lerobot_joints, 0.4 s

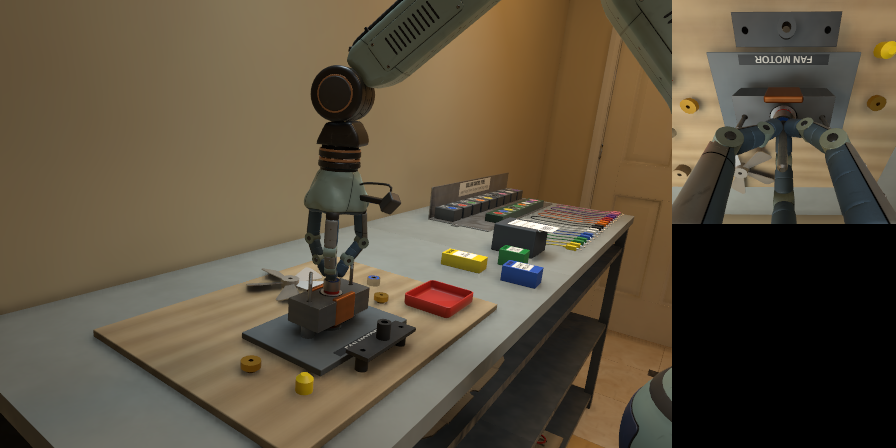R joints -17 25 100 -3 48 -41, 468 144 116, 0 -1 -100, 49 87 -1, 3, tips 0 -10 147, 8 4 147, -9 5 147. Torso joints 286. Base. Camera 44 697 353, 59 -77 -24, -78 -62 7
{"j1.pos": -17.0, "j2.pos": 24.9, "j3.pos": 100.3, "j4.pos": -3.3, "j5.pos": 48.1, "j6.pos": -41.4, "grip.pos": 2, "thumb_x.pos": 0.0, "thumb_y.pos": -10.4, "thumb_z.pos": 146.6, "index_x.pos": 7.6, "index_y.pos": 4.4, "index_z.pos": 146.9, "middle_x.pos": -8.8, "middle_y.pos": 4.9, "middle_z.pos": 146.8, "t1.pos": 286.1, "forward.pos": 0.0, "left.pos": 0.0, "turn_left.pos": 0.0}

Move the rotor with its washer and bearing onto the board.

{"j1.pos": -17.1, "j2.pos": 23.9, "j3.pos": 99.9, "j4.pos": -3.2, "j5.pos": 49.5, "j6.pos": -41.4, "grip.pos": 0, "thumb_x.pos": 0.0, "thumb_y.pos": 0.0, "thumb_z.pos": 140.4, "index_x.pos": -5.7, "index_y.pos": -3.8, "index_z.pos": 138.4, "middle_x.pos": 4.9, "middle_y.pos": -3.0, "middle_z.pos": 138.0, "t1.pos": 286.2, "forward.pos": 0.0, "left.pos": 0.0, "turn_left.pos": 0.0}
